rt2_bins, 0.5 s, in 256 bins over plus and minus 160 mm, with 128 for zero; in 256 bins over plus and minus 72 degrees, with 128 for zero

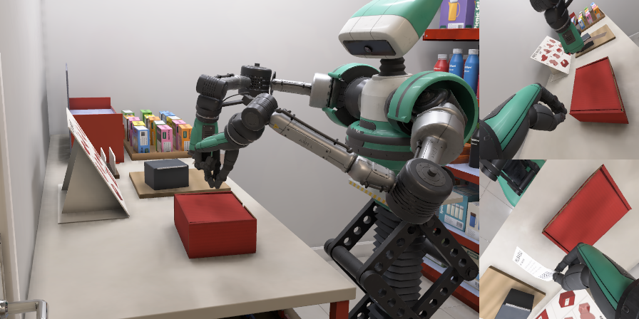R 500 -150 1064, 9 -83 -55, 2 55 -83, 0, tips 15 42 124, 17 51 125, 6 45 63, -10 43 56, -22 42 51. L 530 166 1073, 10 -18 -98, -48 85 -20, 0, tips 15 -43 124, 23 -50 125, 7 -50 125, -10 -41 63, -21 -40 57. Base. Camera 773 1298 1379, -25 -94 -22, -97 25 1

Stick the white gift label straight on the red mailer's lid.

0 119 143 125 127 126 75 255 128 128 128 128 128 128 128 128 128 128 128 128 128 128 128 128 128 128 128 128 128 255 128 132 129 129 126 129 128 126 129 128 127 125 128 127 127 128 128 128
